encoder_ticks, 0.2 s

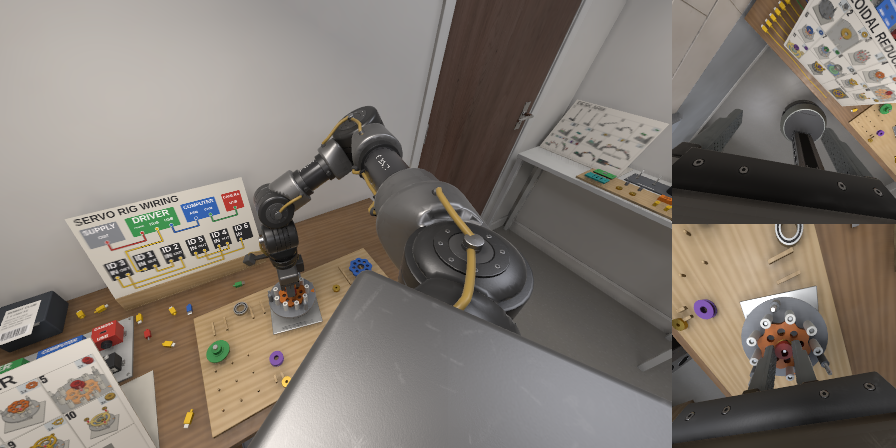R joints 89 55 -120 111 -61 -11 -86, 425 -389 114, 0 0 -100, 75 -66 0, 23. L joints 132 40 -122 96 -84 30 139, 522 360 445, 0 0 -100, 0 -100 0, 110. Torso joints 850. Base. Head -60 42. Camera 92 -72 753, 37 -64 -67, -87 -50 0
3055,2678,687,3310,1355,1920,1075,23,3545,2501,656,3144,1097,2391,3631,110,850,0,0,2048,1366,2525

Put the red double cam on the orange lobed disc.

3045,2674,686,3300,1363,1918,1068,17,3545,2501,656,3143,1097,2391,3631,110,850,0,0,2048,1366,2525
